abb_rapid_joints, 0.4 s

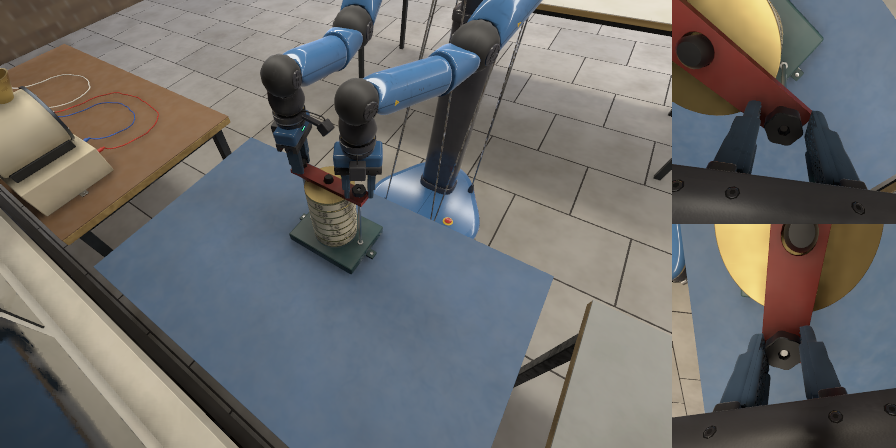R joints -9 48 57 0 -105 81, 684 -125 252, 0 0 -100, 95 30 0, 30. L joints -16 52 49 0 -101 47, 685 45 252, 0 0 -100, -52 85 0, 42. Torso joints 738. Base. Camera 1089 318 800, -44 -39 -81, -58 81 -8
T_ROB_R: MoveAbsJ [-8.5,48.2,57.1,0.2,-105.2,81.1], vmax, fine, tool0;
T_ROB_R: g_MoveTo 29.7;
T_ROB_L: MoveAbsJ [-15.8,52.4,48.7,0.1,-101.2,47.2], vmax, fine, tool0;
T_ROB_L: g_MoveTo 41.8;
Set_torso [738.2];
Set_base [0.0,0.0,0.0];

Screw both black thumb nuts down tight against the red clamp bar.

T_ROB_R: MoveAbsJ [-8.4,48.3,56.8,-0.1,-105.0,80.9], vmax, fine, tool0;
T_ROB_R: g_MoveTo 0.2;
T_ROB_L: MoveAbsJ [-15.9,52.9,47.7,0.1,-100.8,96.9], vmax, fine, tool0;
Set_base [-0.1,0.0,0.0];
